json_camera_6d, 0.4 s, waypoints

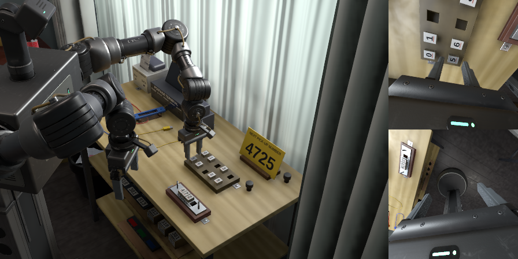R -183 137 1226, 0 81 59, -22 57 -79, 110. L -4 93 1749, -1 81 58, -81 34 -48, 43. Base. Camera 1164, 0 -81 -59
{"right": {"position": [-0.183, 0.137, 1.226], "rotation": [0.975, 0.134, -0.179, -0.224, 0.572, -0.789], "gripper": 0.110}, "left": {"position": [-0.004, 0.093, 1.749], "rotation": [0.593, 0.474, -0.651, -0.805, 0.342, -0.485], "gripper": 0.043}, "base": [0.000, 0.000, 0.000]}

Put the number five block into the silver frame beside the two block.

{"right": {"position": [-0.183, 0.138, 1.226], "rotation": [0.975, 0.134, -0.179, -0.223, 0.572, -0.789], "gripper": 0.110}, "left": {"position": [-0.004, 0.113, 1.764], "rotation": [0.601, 0.470, -0.647, -0.800, 0.349, -0.489], "gripper": 0.043}, "base": [0.000, 0.000, 0.000]}
